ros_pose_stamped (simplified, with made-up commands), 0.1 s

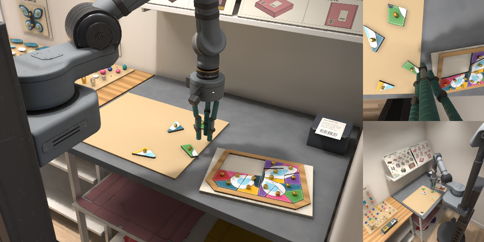R 483 -172 75, 0 -1 -100, 74 -68 1, 24. Base. Camera -350 -589 666, 74 45 -50, 52 -85 1
pose: {position: {x: 0.4830, y: -0.1724, z: 0.0750}, orientation: {x: 0.915, y: 0.402, z: -0.003, w: 0.005}}
gripper: {position: 0.0238}
base: {forward: 0.0000, left: 0.0000, turn_left: 0.000}

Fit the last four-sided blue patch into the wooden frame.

pose: {position: {x: 0.5080, y: -0.1190, z: 0.0750}, orientation: {x: 0.905, y: 0.426, z: 0.001, w: 0.003}}
base: {forward: 0.0000, left: 0.0001, turn_left: 0.000}
